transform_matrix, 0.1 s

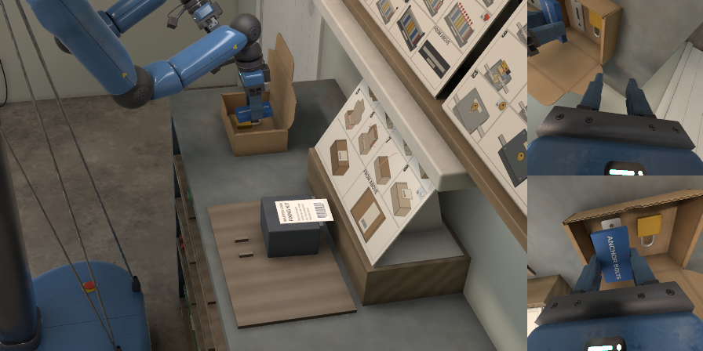R 553 -3 97, 12 0 -99, 1 100 0, 49. L 521 232 157, 49 -43 -75, 1 87 -50, 40. Base. Camera 160 -1668 1124, 20 79 -59, 97 -22 3
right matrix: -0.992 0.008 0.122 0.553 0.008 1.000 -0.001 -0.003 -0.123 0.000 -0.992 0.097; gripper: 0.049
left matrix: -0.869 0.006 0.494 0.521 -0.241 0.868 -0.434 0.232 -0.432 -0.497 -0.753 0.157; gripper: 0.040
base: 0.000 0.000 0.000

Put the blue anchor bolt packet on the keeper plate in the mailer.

right matrix: -0.995 0.008 0.101 0.554 0.007 1.000 -0.004 -0.003 -0.101 -0.003 -0.995 0.087; gripper: 0.030
left matrix: -0.864 0.075 0.498 0.526 -0.190 0.868 -0.459 0.229 -0.466 -0.491 -0.736 0.162
